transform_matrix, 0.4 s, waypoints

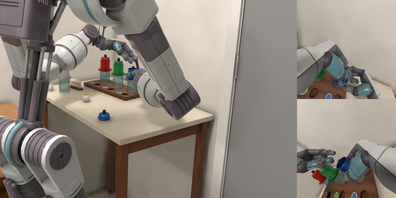R 797 211 112, 33 91 -25, 94 -34 0, 30, tips 22 22 153, 23 89 155, 9 56 79. L 797 229 187, 10 -78 -62, -99 -15 2, 12, tips 22 -34 153, 23 -79 155, 9 -54 92. Base. Camera -803 -813 581, 82 48 -30, 51 -86 4
right matrix: 0.090 0.939 0.333 0.797 0.236 -0.345 0.909 0.211 0.968 -0.003 -0.252 0.112; gripper: 0.030; thumb: 0.022 0.022 0.153; index: 0.023 0.089 0.155; middle: 0.009 0.056 0.079
left matrix: 0.105 -0.989 0.104 0.797 -0.607 -0.147 -0.781 0.229 0.787 0.019 -0.616 0.187; gripper: 0.012; thumb: 0.022 -0.034 0.153; index: 0.023 -0.079 0.155; middle: 0.009 -0.054 0.092
base: 0.000 0.000 0.000

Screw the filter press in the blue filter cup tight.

right matrix: 0.090 0.939 0.333 0.797 0.236 -0.345 0.908 0.211 0.967 -0.003 -0.253 0.111; gripper: 0.015; thumb: 0.021 0.037 0.150; index: 0.024 0.075 0.151; middle: 0.009 0.055 0.080
left matrix: 0.071 -0.993 0.097 0.797 -0.560 -0.120 -0.820 0.229 0.825 0.004 -0.565 0.169; gripper: 0.010; thumb: 0.022 -0.036 0.152; index: 0.023 -0.080 0.155; middle: 0.009 -0.054 0.093
base: 0.000 0.000 0.001
